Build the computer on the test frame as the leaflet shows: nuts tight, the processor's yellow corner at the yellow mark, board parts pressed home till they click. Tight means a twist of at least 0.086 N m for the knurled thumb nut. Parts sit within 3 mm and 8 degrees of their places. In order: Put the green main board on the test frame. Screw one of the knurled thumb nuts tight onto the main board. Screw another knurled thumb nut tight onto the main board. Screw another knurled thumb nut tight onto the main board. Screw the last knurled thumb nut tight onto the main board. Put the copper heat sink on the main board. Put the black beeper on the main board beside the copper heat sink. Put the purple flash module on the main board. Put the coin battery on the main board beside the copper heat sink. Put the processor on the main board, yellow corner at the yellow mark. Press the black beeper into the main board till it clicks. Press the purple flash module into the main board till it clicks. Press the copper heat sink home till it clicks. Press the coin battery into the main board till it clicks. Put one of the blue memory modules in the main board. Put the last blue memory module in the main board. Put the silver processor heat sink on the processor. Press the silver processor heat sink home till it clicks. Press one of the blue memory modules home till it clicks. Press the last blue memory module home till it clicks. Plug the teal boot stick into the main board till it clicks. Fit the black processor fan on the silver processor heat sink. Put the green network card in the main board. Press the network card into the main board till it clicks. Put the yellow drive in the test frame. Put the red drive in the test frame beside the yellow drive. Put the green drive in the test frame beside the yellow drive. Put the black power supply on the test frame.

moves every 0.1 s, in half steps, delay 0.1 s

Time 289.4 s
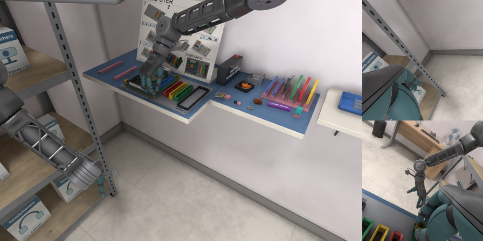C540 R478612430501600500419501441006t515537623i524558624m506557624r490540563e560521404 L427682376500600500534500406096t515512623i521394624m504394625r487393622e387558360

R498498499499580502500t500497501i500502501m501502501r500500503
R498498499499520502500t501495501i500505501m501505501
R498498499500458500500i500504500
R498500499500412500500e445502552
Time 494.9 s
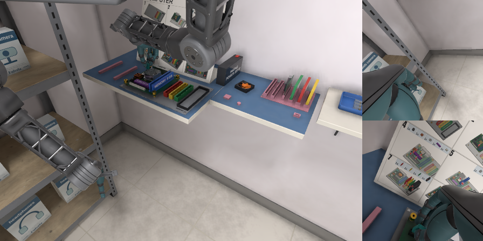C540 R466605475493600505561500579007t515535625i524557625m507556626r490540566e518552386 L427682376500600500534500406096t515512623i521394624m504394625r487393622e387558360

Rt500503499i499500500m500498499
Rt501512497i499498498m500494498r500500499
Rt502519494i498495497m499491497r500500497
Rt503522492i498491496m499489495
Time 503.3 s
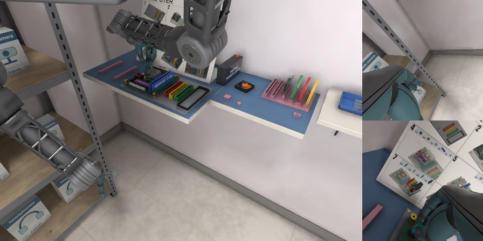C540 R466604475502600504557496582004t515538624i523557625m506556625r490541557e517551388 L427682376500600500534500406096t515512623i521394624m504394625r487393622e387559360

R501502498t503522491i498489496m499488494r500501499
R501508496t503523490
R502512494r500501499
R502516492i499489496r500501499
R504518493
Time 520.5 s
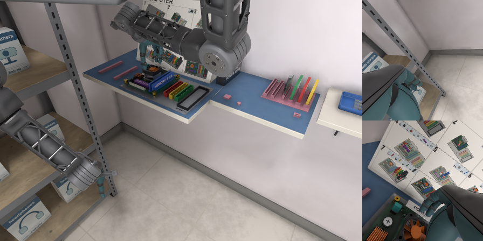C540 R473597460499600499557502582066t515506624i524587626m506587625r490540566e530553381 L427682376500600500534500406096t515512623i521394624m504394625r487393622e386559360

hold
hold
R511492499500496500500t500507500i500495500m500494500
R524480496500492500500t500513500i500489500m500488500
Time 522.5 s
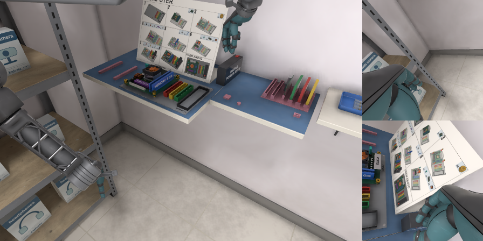C540 R554578445506598483467519593016t515532625i524562626m506562625r490540566e593499352 L427682376500600500534500406096t515512623i521394624m504394625r487393622e386559360

R604500482492464498500
R604502482493464496500
R602510481495464497500
R603522479495464497500
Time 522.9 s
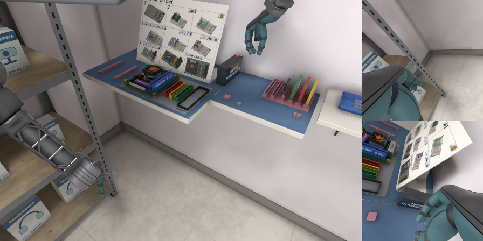C540 R576578442513597481445523581016t515532625i524562626m506562625r490540566e594493350 L427682376500600500534500406096t515512623i521394624m504394625r487393622e386559360

R603542479495462497500
R602558481495462495500
R591568483495466495500
R579564484495472495500
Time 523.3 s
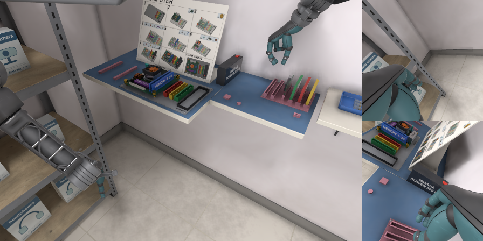C540 R597589438520596482428527563016t515532625i524562626m506562625r490540566e592501353 L427682376500600500534500406096t515512623i521394624m504394625r487393622e386559360

R557550488497480495500
R537532493499486496500
R518514496
R504504499
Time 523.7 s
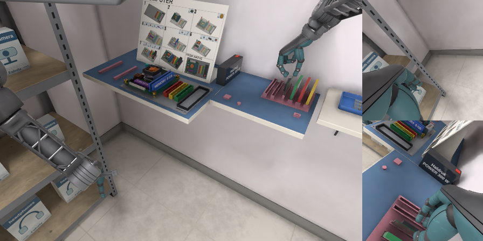C540 R606597436524596483422529555016t515532625i524562626m506562625r490540566e590507356 L427682376500600500534500406096t515512623i521394624m504394625r487393622e386559360

hold
hold
R498514501500494500500
R496528501500490500500
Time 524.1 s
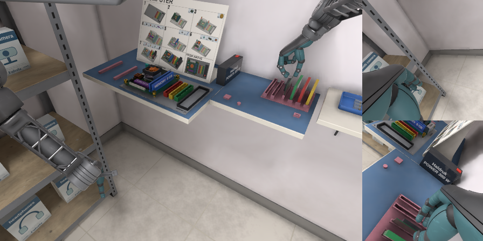C540 R606597436525596483421530554016t515532625i524562626m506562625r490540566e590508357 L427682376500600500534500406096t515512623i521394624m504394625r487393622e387559360

R496536501500492500500
R498534499
R500522500
hold
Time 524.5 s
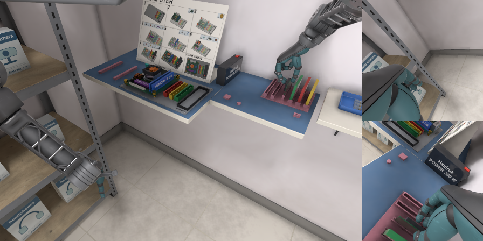C540 R605604436525596484419530551016t515531625i524562626m506562625r490540566e588512359 L427682376500600500534500406096t515512623i521394624m504394625r487393622e387559360

hold
Rt500506500i500494500m500495500
hold
Rt500502500m500495500
Rt500506498i499498499m500499499
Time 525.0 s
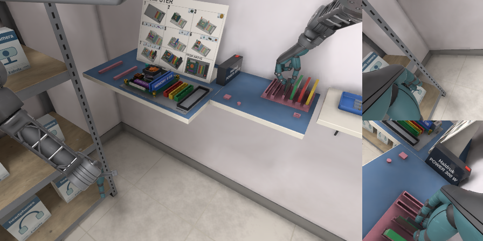C540 R605604436525595484419530551009t515534625i524558626m506558625r490540566e588512359 L427682376500600500534500406096t515512623i521394624m504394625r487393622e386559360

Rt501517494i498493497m500495497r500500497
Rt503527489i498489495m499491495
Rt504533484i498485493m499488493r500500497
Rt505537480i497482491m499486492r500500497
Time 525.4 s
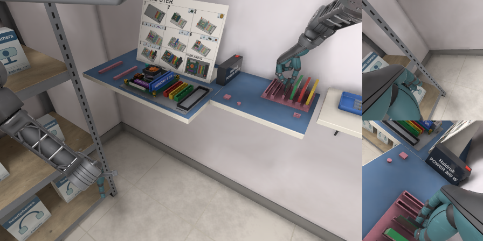C540 R605604436525595484419530551005t515536624i524556625m506556624r490540563e588512359 L427682376500600500534500406096t515512623i521394624m504394625r487393622e386559360

R498498501
R498486501t505538479i496481491m499485491r500500497
R498474501t504537480i496482492m499485492r500501497
R499460504t504534483i499483493m499486493
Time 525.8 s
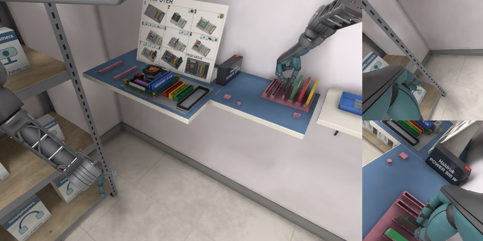C540 R605603435525596484419529551004t516536624i518555624m507556624r490541560e588511358 L427682376500600500534500406096t515512623i521394624m504394625r487393622e386559360

R502454507r500501497
R503468503t502532485i499486494m496487493
Rt501526489i497489496m495489494r500501498
Rt501520492i497493497m496491495
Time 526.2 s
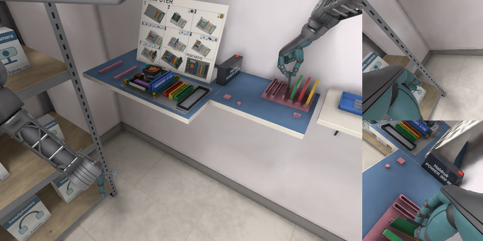C540 R605596436525596484419530551004t515537624i525555625m507557625r490542557e590507357 L427682376500600500534500406096t515512623i521394624m504394625r487393622e387559360

Rt501516494i498494497m498493496r500501499
R500496500t502513495i498494497r500501499
R490490499500496500500t502517494i498491497m499491496
R473478501499492502500t503525489i497487495m499487493
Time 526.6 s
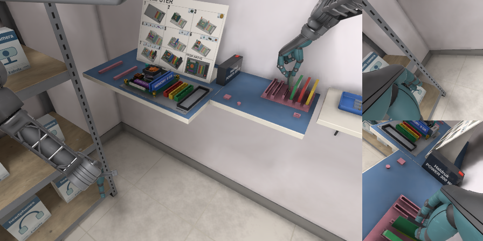C540 R604596436525596485419530550005t515537624i524557625m506557625r490543555e590507356 L427682376500600500534500406096t515512623i521394624m504394625r487393622e387559360

R448458503501486502500t505535482i496481492m499482490
R425440503501478502500
R404432502501472504500
R390434502500468506500t505533483i498482492e510466494
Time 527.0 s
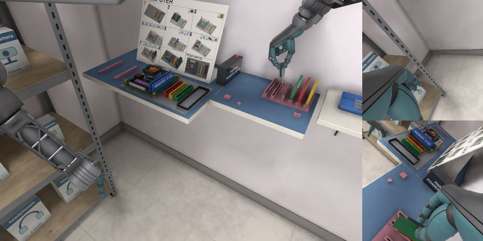C540 R590585437526596489412528538004t515538624i521556625m507556624r490543555e592500353 L427682376500600500534500406096t515512623i521394624m504394625r487393622e386559360

R384450502502468507500t504530486i499483493m498485492
R384468502502468507500t504527487i500485493m498486492
R384486502500468508500t503526489i500485494m498487493
R383496504500466506500t503523490i498488495m499488494
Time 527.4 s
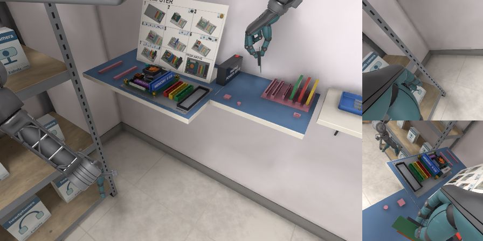C540 R565577437523597496404524517004t515538624i524556625m506557624r490543555e592500355 L427682376500600500534500406096t515512623i521394624m504394625r487393622e386559360

R383500504500466506500t503522491i497490496m499489494
R384500502498468506500t503521492m500490495
R385500503498468508500t502519492i498490496
R385500503500466508500i498490496
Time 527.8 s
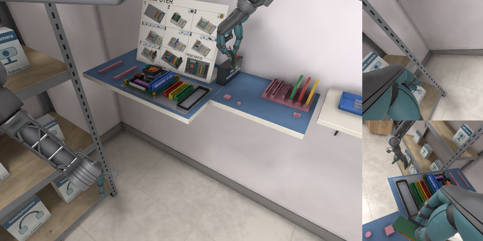C540 R541577438519598501402519493004t515537624i524556625m506557624r490543555e588511362 L427682376500600500534500406096t515512623i521394624m504394625r487393622e386559360

R385500503500466506500t502520492
R385500505498468506500t503523491i497489496m499488494
R383500504498468506500t504527488i497487494m499486492
R384500502498468506500t504528487i498486494
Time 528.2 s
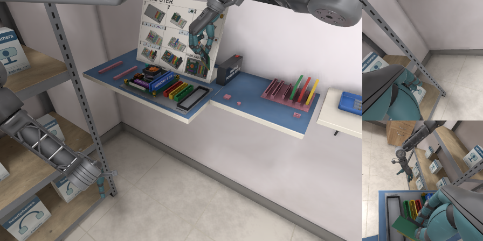C540 R517577439515599504406515470004t515537624i523557625m506556624r490543555e579522373 L427682376500600500534500406096t515512623i521394624m504394625r487393622e386559360

R385500503497466505500t504527488i498485494
R385500505497466505500t504529487m499485492
R385498505497468505500
R384500502498468506500t503527488i497486494m500486492
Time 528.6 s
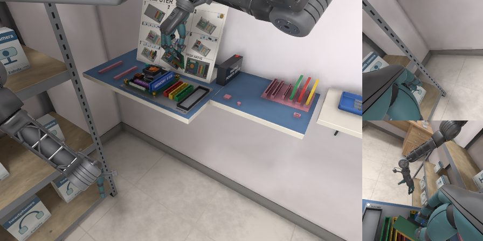C540 R493577440510599505416511448004t515537624i524556625m504556624r490543555e565531387 L427682376500600500534500406096t515512623i521394624m504394625r487393622e386559360

R385510503497468505500t503525489i497487494m501488493
R385520503497468505500t502523490i498488495m500489494
R396538504497470503500t502521492i498489496
R411556501497474503500i498490496
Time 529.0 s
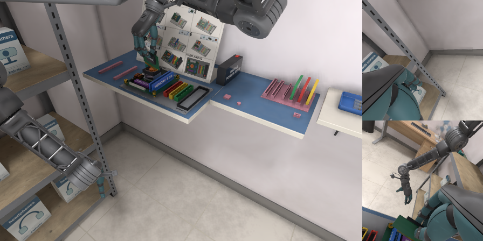C540 R469582441506600505430507429004t516537624i524556625m506556624r490543555e547536400 L427682376500600500534500406096t515512623i521394624m504394625r487393622e386559360

R438566500499482502500t502520492m499490495
R463566500499490502500m500490495
R484550500
R494530500500498500500t502523491i498487495m500488494
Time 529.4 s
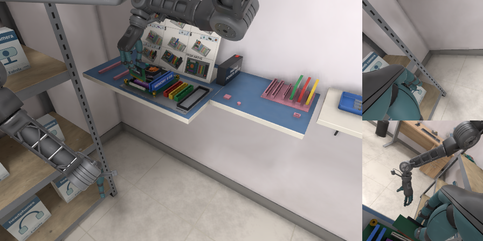C540 R460594441504600504436506423004t516537624i523556625m506556624r490543555e536538402 L427682376500600500534500406096t515512623i521394624m504394625r487393622e386559360

R500512500t502524490m499488493
R502504501
Rt502523490i498488495
hold
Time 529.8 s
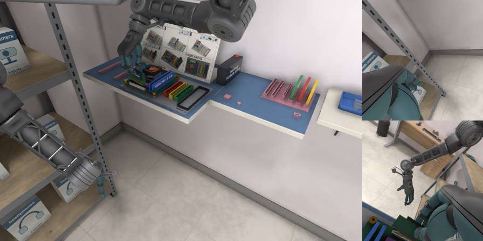C540 R460596441504600504437506423004t516537624i523556625m507556624r490543555e536539402 L427682376500600500534500406096t515512623i521394624m504394625r487393622e386559360

R500500500500498500500t501522491m499489494
R501500498496488499500
R502502499493480496500
R500500500495484497500
R500500500
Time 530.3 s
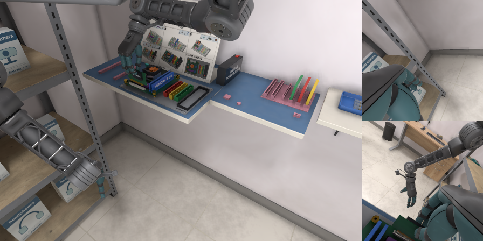C540 R460596441506600502444505417004t515537624i523556625m507556624r490543555e533538405 L427682376500600500534500406096t515512623i521394624m504394625r487393622e386559360

hold
hold
R500506500
R500510500502502501500
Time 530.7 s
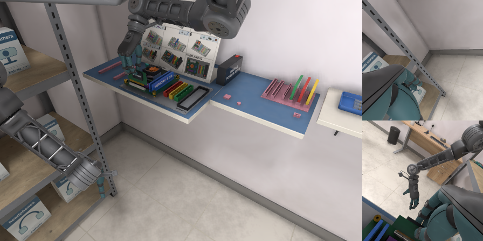C540 R460596441506600501445504417004t515537624i523556625m507556624r490543555e533538405 L427682376500600500534500406096t515512623i521394624m504394625r487393622e386559360

R501514498
R501512498
R500514500
R500512500
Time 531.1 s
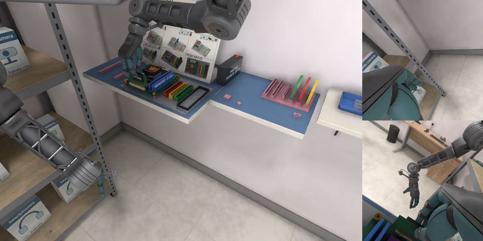C540 R460599441506600502444505417004t515537624i523556625m507556624r490543555e533538404 L427682376500600500534500406096t515512623i521394624m504394625r487393622e386559360

R500510500
Ri499489496m498488494
hold
hold
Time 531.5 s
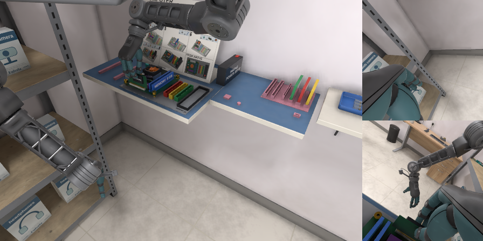C540 R460600441506600502444505417004t515537624i524556625m506556624r490543555e532538404 L427682376500600500534500406096t515512623i521394624m504394625r487393622e386559360

hold
R500502500t501512496i499495498m500494497
Rt501500500i499500500m501500500
Rt500498500i500502500m500502500
R502500501t500496500i500504500m500504500
R502490499i500504500m500504500
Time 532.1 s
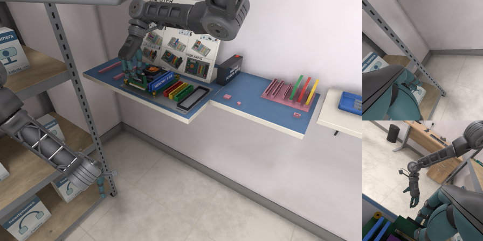C540 R460600441506600502444505417008t515535624i524558625m505558624r490543555e532538404 L427682376500600500534500406096t515512623i521394624m504394625r487393622e386559360

R502476501i500503500m500503500
R500466500i500503500r500498504
R500464500t500499500m501501501r500499505
R500476500i500501500r500499505
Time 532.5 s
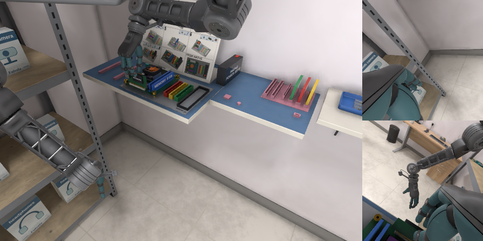C540 R460595441506600502444505417014t515532624i524562625m505561624r490542557e534538404 L427682376500600500534500406096t515512623i521394624m504394625r487393622e386559360

Rm501501501r500499506
Rr500499505
Rr500499504
Ri500501500
